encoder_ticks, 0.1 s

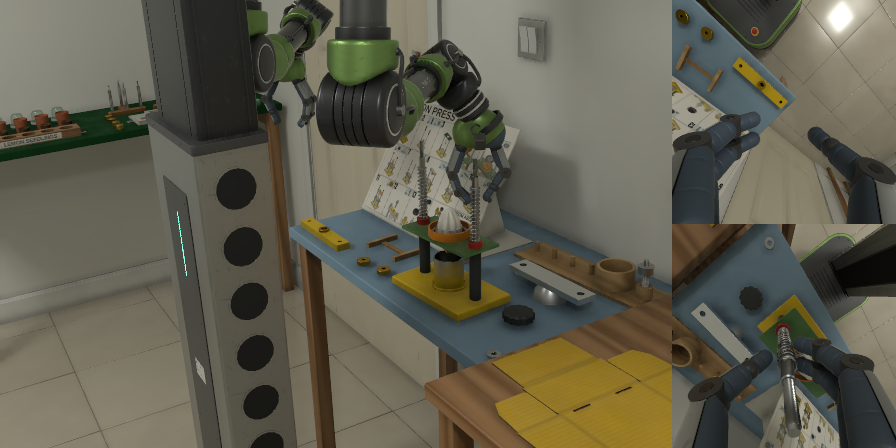R joints -39 -18 112 -36 -81 -111, 336 -93 229, -5 -1 -100, -87 50 4, 21, tips 0 -20 145, 12 18 147, -12 18 147. L joints 43 -20 121 -40 -96 -101, 222 448 280, 0 0 -100, -62 78 0, 49, tips 0 33 145, 12 -32 146, -12 -32 146. Torso joints 837. Base. Camera -492 -1212 732, 41 84 -37, 89 -46 -7
1609,1843,3320,1642,1122,788,21,0,-20,145,12,18,147,-12,18,147,2534,1825,3426,1590,956,901,49,0,33,145,12,-32,146,-12,-32,146,837,0,0,2048

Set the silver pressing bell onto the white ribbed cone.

1609,1843,3320,1642,1122,788,56,0,-38,145,12,37,146,-12,37,147,2534,1825,3426,1590,956,901,49,0,33,146,12,-32,146,-12,-32,146,837,0,0,2048
